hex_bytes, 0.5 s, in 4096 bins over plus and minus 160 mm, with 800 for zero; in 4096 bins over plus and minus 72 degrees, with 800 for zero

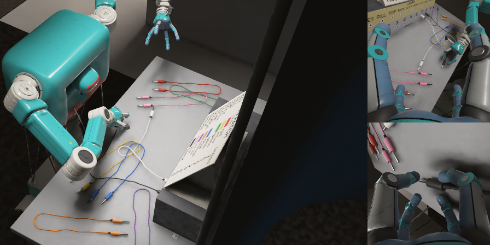R -93 1484 1311, 36 70 62, -86 50 -7, 41, tips 0 -27 123, 27 0 123, 0 27 123, -26 0 123. L 61 1215 1553, 4 39 -92, -43 -83 -37, 126, tips 0 73 123, 73 0 123, 0 -73 123, -73 0 123. Base. Camera 1513, 10 74 66, 99 -13 0

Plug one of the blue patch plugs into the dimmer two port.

6D06DD658800800800AD0800800800800800800800800800800800800800800800800800800000800800800800800800800800800800800800800800800
